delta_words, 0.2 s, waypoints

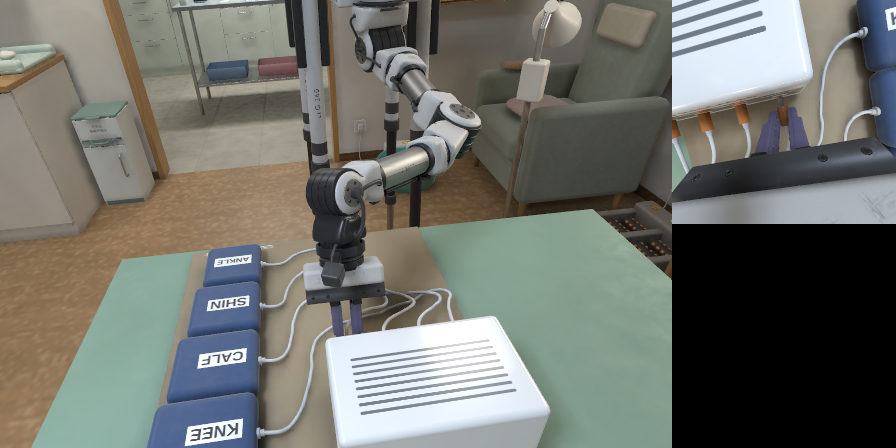R -9 506 427, 3 92 -39, -99 -1 -12, 13. Base. Camera 574, -3 57 82, 100 6 0

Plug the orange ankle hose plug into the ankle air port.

R right 1 near 8 cw 1 close 13 B500500500
